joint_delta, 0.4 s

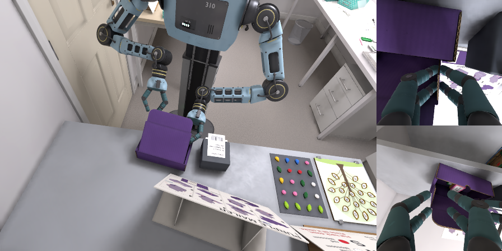R joints 20 42 -68 136 -7 -84 -39, 387 -81 928, 69 11 -72, -35 92 -20, 30, tips 18 -23 131, 19 23 131, -19 23 131, -19 -23 131. L joints 22 37 -83 111 -48 -78 17, 446 110 881, 95 5 -30, -9 99 -12, 0, tips 18 6 130, 19 -6 130, -19 -7 130, -19 5 130. Torso joints 768. Base. Camera 880 176 1582, -58 -11 -81, -32 94 10

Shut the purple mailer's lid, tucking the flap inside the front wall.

R566502464534554463339499t500500500i500500500m500500500r500500500 L500500500500500500501500t500481489i500531479m500534475r500474483 B500500500
